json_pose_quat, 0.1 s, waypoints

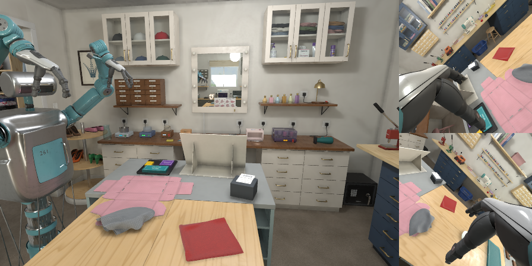R 463 -329 550, 0 0 -100, 100 0 0, 96, tips 15 -12 123, 21 106 124, 4 106 125. L 468 143 566, 0 0 -100, -100 0 0, 96, tips 15 12 123, 21 -106 124, 4 -106 125. Base. Camera 1050 -1013 585, -13 97 -22, 99 13 -1
{"right": {"position": [0.463, -0.329, 0.550], "rotation": [0.001, -0.707, -0.707, 0.001], "gripper": 0.096, "thumb": [0.015, -0.012, 0.123], "index": [0.021, 0.106, 0.124], "middle": [0.004, 0.106, 0.125]}, "left": {"position": [0.468, 0.143, 0.566], "rotation": [0.001, 0.708, -0.707, -0.001], "gripper": 0.096, "thumb": [0.015, 0.012, 0.123], "index": [0.021, -0.106, 0.124], "middle": [0.004, -0.106, 0.125]}, "base": [0.000, 0.000, 0.000]}

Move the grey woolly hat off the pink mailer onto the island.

{"right": {"position": [0.462, -0.329, 0.549], "rotation": [0.000, -0.707, -0.707, 0.000]}, "left": {"position": [0.467, 0.144, 0.566], "rotation": [0.000, 0.707, -0.707, 0.000]}, "base": [0.005, -0.014, 0.012]}
